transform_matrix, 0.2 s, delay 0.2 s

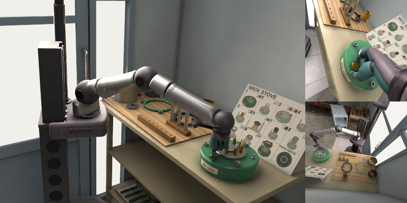R 553 -370 85, 0 0 -100, 42 91 0, 22, tips 15 21 124, 15 72 126, 7 43 74, -10 40 66, -22 39 59. Base. Camera 6 -1458 776, 23 90 -37, 97 -22 6
matrix: -0.906 0.424 0.003 0.553 0.424 0.906 0.002 -0.370 -0.001 0.003 -1.000 0.085; gripper: 0.022; thumb: 0.015 0.021 0.124; index: 0.015 0.072 0.126; middle: 0.007 0.043 0.074; ring: -0.010 0.040 0.066; little: -0.022 0.039 0.059
base: 0.000 0.000 0.000

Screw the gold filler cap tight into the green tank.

matrix: -0.863 0.505 0.001 0.553 0.505 0.863 0.004 -0.369 0.001 0.004 -1.000 0.085; gripper: 0.012; thumb: 0.015 0.027 0.124; index: 0.015 0.063 0.126; little: -0.021 0.039 0.058
